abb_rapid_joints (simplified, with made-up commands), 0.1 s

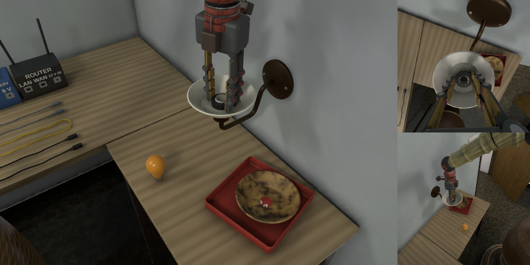R joints -22 25 19 84 0 52 163, 621 237 246, -1 0 -100, 62 -78 0, 42. Torso joints 260. Camera 438 -292 662, 17 71 -68, 96 -27 -5
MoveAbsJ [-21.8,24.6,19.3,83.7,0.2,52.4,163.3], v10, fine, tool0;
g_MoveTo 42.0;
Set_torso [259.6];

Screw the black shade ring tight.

MoveAbsJ [-21.8,24.7,19.2,83.6,0.4,52.9,164.1], v10, fine, tool0;
g_MoveTo 53.2;
